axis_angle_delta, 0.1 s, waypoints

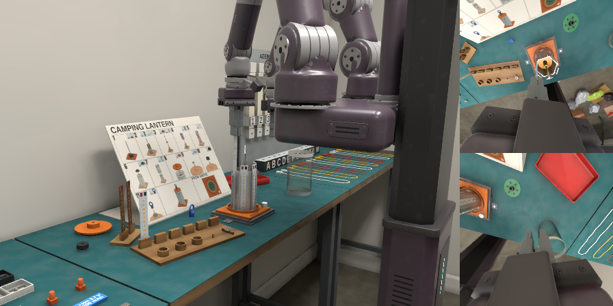R 389 -297 217, -1 1 -100, 50 -87 -1, 14. L 359 -17 253, 1 0 -100, -49 -87 0, 0. Base. Camera -304 978 407, 56 -81 -18, -82 -57 2

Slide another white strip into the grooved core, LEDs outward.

right position: 0.0 0.0 0.0; rotation: -0.81 -0.16 -0.56 0.9
left position: 0.1 0.0 -6.8; rotation: -0.51 0.04 0.86 0.4
base: 0.0 0.0 0.0
